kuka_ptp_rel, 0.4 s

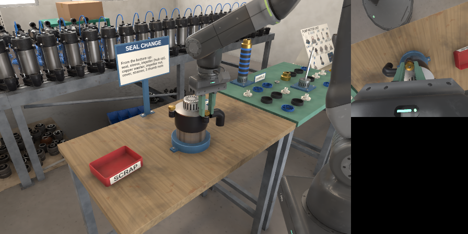R joints 24 24 97 0 59 -150, 408 -229 158, 0 0 -100, 81 58 0, 24. Torso joints 376. Camera 400 492 534, 13 -86 -49, -99 -15 -1

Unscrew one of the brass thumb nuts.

PTP_REL {A1 0.01, A2 -0.10, A3 0.03, A4 0.03, A5 0.14, A6 1.98}
GRIP(38.6)
